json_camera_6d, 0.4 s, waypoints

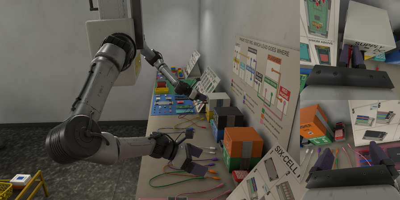R 183 225 764, 92 37 9, -6 37 -93, 94. L 369 -13 1433, 91 40 9, -7 36 -93, 12. Base. Camera 681, -6 -93 -37
{"right": {"position": [0.183, 0.225, 0.764], "rotation": [0.378, -0.849, -0.368, -0.059, 0.375, -0.925], "gripper": 0.094}, "left": {"position": [0.369, -0.013, 1.433], "rotation": [0.402, -0.843, -0.356, -0.065, 0.362, -0.930], "gripper": 0.012}, "base": [0.000, 0.000, 0.000]}

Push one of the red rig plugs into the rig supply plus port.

{"right": {"position": [0.184, 0.225, 0.764], "rotation": [0.378, -0.850, -0.368, -0.059, 0.375, -0.925], "gripper": 0.094}, "left": {"position": [0.368, -0.019, 1.430], "rotation": [0.396, -0.845, -0.359, -0.064, 0.365, -0.929], "gripper": 0.018}, "base": [0.000, 0.000, 0.000]}
